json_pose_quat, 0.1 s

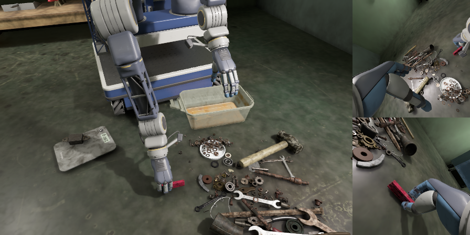R 748 -173 15, 0 0 -100, 99 -13 0, 4, tips 13 28 104, 18 44 105, 3 45 105, -11 40 103. L 634 67 278, 0 0 -100, -100 0 0, 81, tips 13 10 103, 18 -89 104, 3 -89 105, -11 -90 102. Camera 1187 -274 666, -74 25 -62, 35 94 -5
{"right": {"position": [0.748, -0.173, 0.015], "rotation": [0.001, -0.753, -0.658, 0.000], "gripper": 0.004, "thumb": [0.013, 0.028, 0.104], "index": [0.018, 0.044, 0.105], "middle": [0.003, 0.045, 0.105], "ring": [-0.011, 0.040, 0.103]}, "left": {"position": [0.634, 0.067, 0.278], "rotation": [0.000, 0.707, -0.707, -0.001], "gripper": 0.081, "thumb": [0.013, 0.010, 0.103], "index": [0.018, -0.089, 0.104], "middle": [0.003, -0.089, 0.105], "ring": [-0.011, -0.090, 0.102]}}

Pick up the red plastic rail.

{"right": {"position": [0.748, -0.173, 0.025], "gripper": 0.000, "thumb": [0.015, 0.045, 0.098], "index": [0.017, 0.034, 0.101], "middle": [0.004, 0.040, 0.103], "ring": [-0.011, 0.038, 0.102]}, "left": {"position": [0.634, 0.067, 0.279]}}
